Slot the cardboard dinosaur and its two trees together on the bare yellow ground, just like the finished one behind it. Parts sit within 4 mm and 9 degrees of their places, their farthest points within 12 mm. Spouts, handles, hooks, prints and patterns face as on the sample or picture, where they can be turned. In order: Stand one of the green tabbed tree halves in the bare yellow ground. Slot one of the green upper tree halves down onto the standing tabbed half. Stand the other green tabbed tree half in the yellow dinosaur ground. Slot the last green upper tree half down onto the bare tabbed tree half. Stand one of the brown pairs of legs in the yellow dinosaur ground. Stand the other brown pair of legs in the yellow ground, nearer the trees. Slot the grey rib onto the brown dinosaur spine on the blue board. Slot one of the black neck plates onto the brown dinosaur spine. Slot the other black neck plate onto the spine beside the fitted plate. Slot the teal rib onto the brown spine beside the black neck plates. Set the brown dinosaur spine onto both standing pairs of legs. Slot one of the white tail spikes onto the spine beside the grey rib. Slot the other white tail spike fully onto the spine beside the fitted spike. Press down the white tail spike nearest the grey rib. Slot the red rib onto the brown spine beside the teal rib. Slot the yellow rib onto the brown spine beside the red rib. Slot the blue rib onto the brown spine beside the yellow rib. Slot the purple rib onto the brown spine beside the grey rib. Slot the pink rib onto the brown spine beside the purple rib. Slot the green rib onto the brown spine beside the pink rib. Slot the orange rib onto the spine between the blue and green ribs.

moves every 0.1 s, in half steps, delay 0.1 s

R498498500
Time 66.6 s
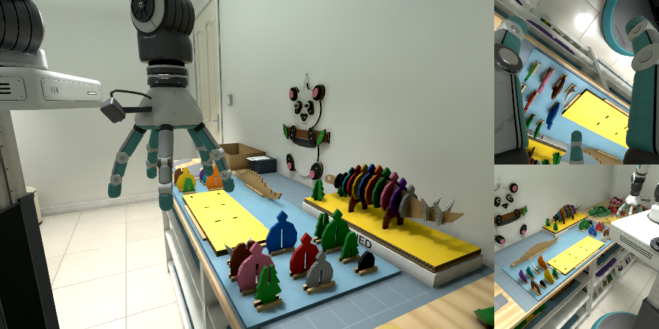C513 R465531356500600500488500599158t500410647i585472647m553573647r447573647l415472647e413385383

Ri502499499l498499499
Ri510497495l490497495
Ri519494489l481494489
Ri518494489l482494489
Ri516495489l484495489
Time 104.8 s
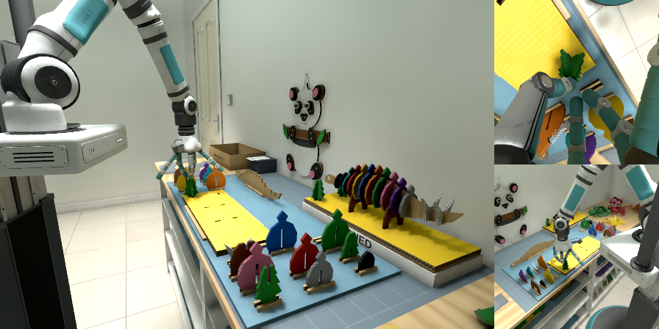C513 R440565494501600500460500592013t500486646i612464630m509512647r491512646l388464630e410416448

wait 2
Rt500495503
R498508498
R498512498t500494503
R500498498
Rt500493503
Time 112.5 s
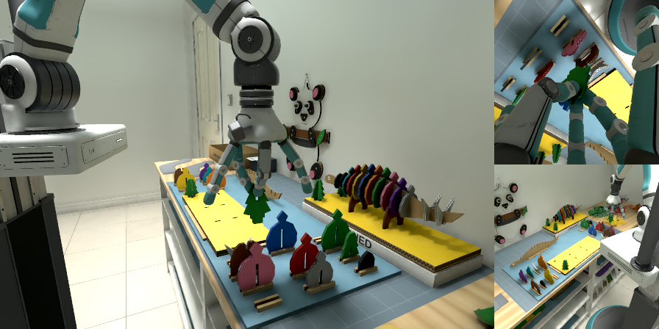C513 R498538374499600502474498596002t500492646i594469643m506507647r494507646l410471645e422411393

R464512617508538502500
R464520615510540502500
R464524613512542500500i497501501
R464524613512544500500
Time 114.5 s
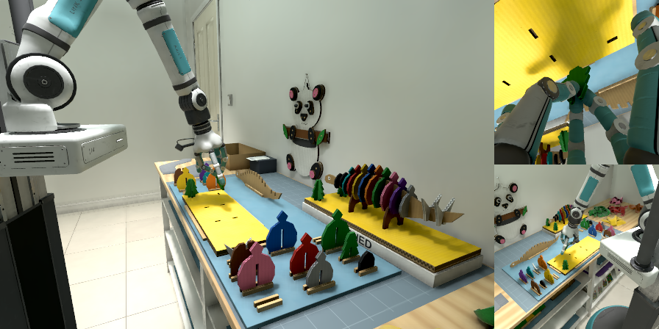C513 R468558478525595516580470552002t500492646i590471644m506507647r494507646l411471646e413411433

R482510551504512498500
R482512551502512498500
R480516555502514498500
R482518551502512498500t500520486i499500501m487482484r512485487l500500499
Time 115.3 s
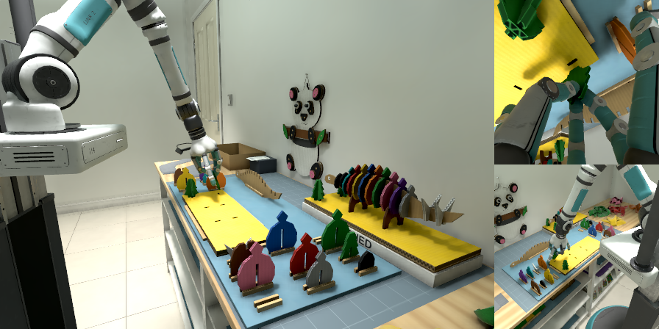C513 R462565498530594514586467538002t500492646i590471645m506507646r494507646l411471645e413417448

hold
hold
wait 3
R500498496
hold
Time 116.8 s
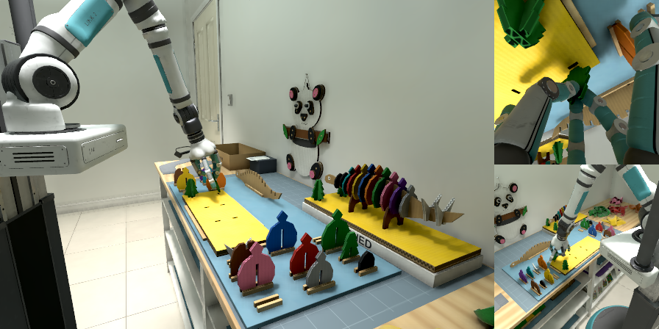C513 R462568497531594516585465539002t500492646i589471645m506507646r494507646l411471645e414418449

hold
hold
hold
R498498496
R498500494
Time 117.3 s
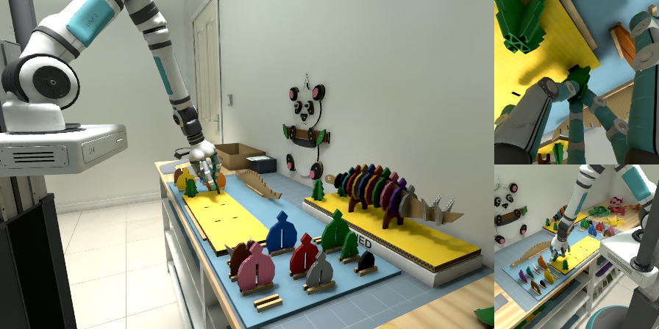C513 R461568498531594516585465539002t500492646i589471645m506507646r494507646l411471645e414419450

R496500494
R494500496
R494500496
R496500496
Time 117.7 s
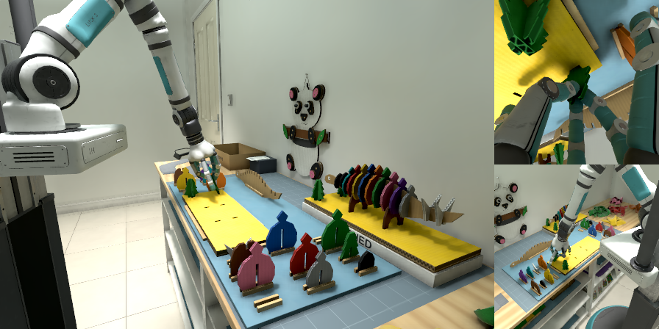C513 R461569497531594516585465539002t500492646i589471645m506507646r494507646l411471645e414419450

R496500496
R494500496
R498500496498500502500
R504500498496500504500
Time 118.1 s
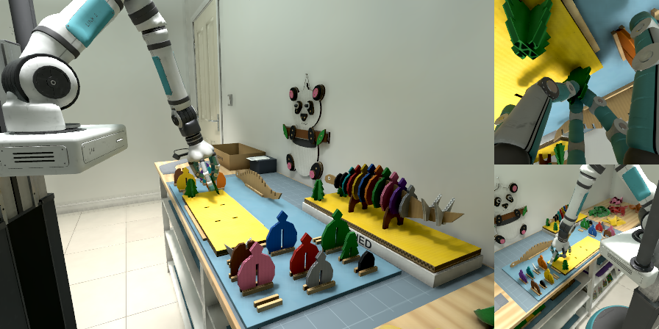C513 R460569497531594516585465539002t500492646i589471645m506507646r494507646l411471645e414419450

R504498500496500508500
R504498500496500508500
R508498500496500508500
R506498500496500508500
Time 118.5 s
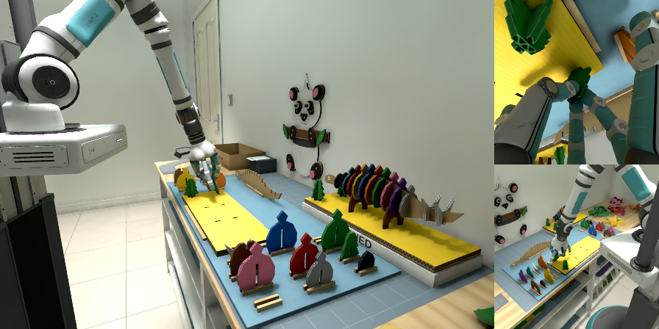C513 R461569497527595513586470540001t500492646i589471645m506507646r494507646l411471645e415419450

R506500502496500510500
R508500502494500512500m486481484
R510500502494500514500
R510500504495500516500
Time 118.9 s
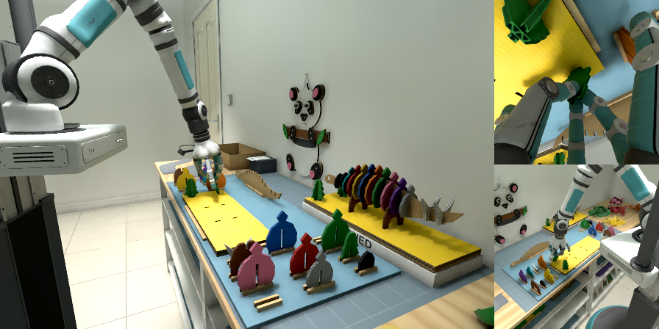C513 R462569498520598510588478541001t500492646i589471645m506507646r494507646l411471645e417420449

R510502504493500516500
R510504504492500514500
R510504502494500514500
R510506502494500512500
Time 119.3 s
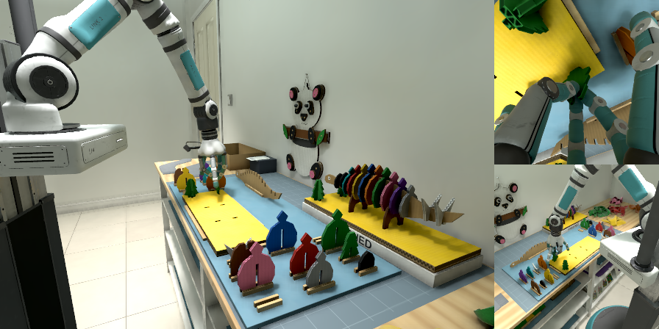C513 R465568499508600505590490542001t500492646i589471645m506507646r494507646l411471645e420423450

R508508502496500510500
R504510500496500508500
R502514498
R500516496
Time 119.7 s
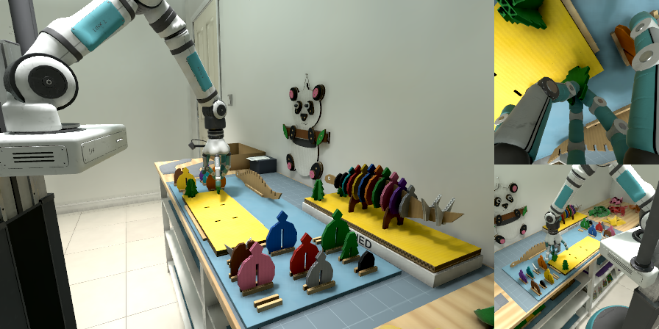C513 R466568500500600503591499542001t500492645i589471645m505507646r494507646l411471645e424426451

R496498496500500500500t500520485m488483486r512484487
hold
hold
hold
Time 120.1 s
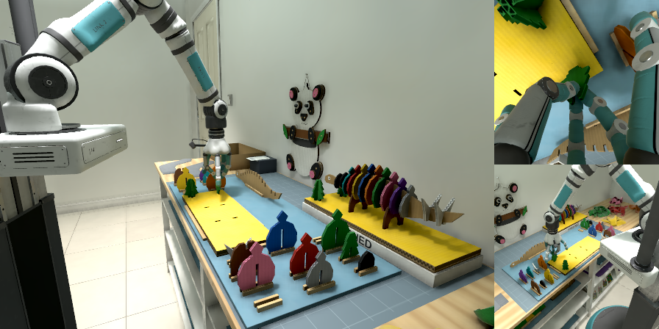C513 R466568500500600502591499542001t500492645i589471645m505508646r494507646l411471645e424426451

hold
hold
R498496496
R498494496
R500494496
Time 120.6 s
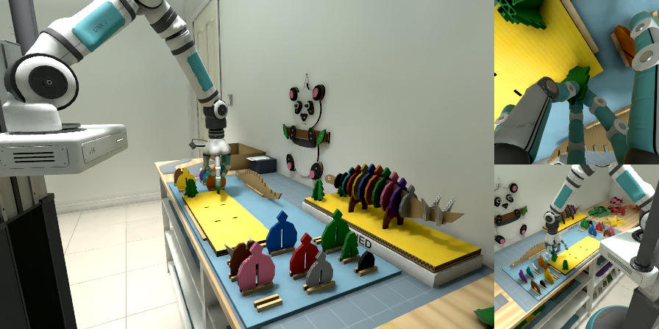C513 R466568500500600502591499542002t500492645i589471645m505508646r494507646l411471645e424426451

R498492496500500498500
R494492494504500490500
R488492492507500480500
R484490491511500476500
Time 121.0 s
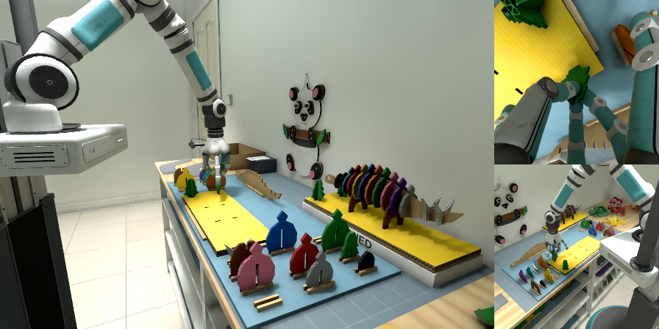C513 R466567499503600503591496542002t500492645i589471645m505508646r494507646l411471645e422424450

R484490491511500476500
R486494490509500478500
R488496492507500484500
R492494494506500486500
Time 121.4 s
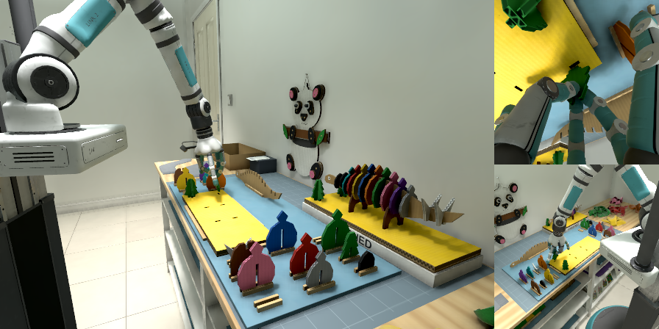C513 R464566498521597511588477541002t500492645i589471645m505508646r494507646l411471645e416419448

R492494496506500488500
hold
R496498498502500498500
hold
